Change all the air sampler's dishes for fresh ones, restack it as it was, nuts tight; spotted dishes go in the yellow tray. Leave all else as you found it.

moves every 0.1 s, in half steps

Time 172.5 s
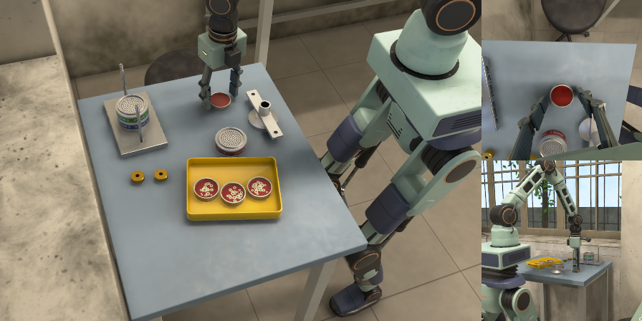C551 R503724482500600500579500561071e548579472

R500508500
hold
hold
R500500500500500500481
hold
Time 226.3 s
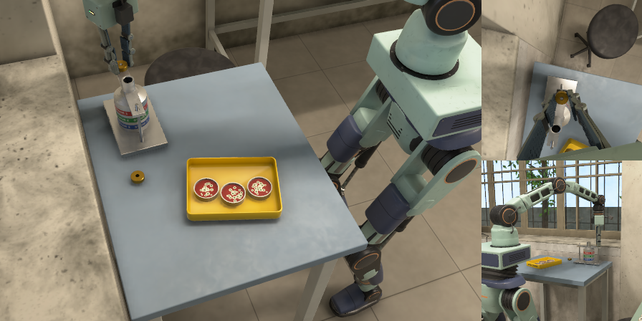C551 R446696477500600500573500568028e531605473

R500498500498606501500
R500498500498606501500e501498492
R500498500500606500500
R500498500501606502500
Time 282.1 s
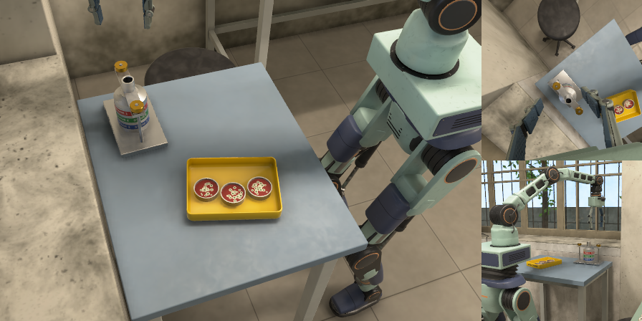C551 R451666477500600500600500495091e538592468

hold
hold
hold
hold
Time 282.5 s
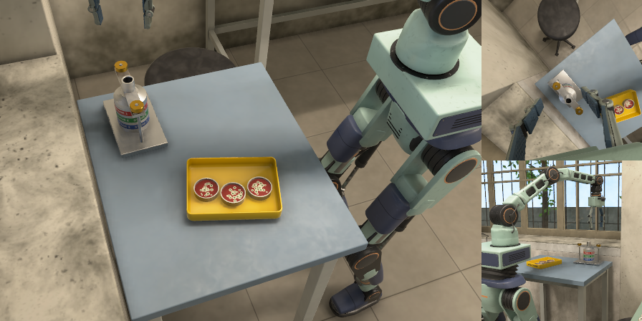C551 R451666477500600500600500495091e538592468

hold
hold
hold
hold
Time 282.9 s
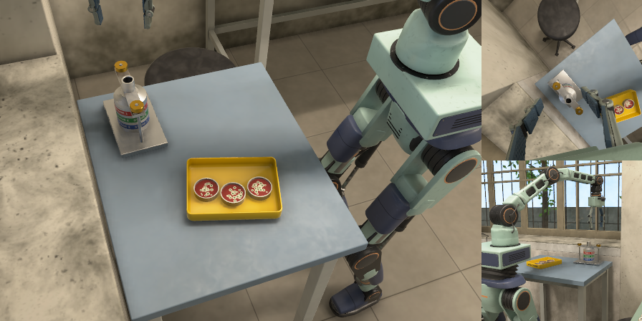C551 R451666477500600500600500495091e538592468

done
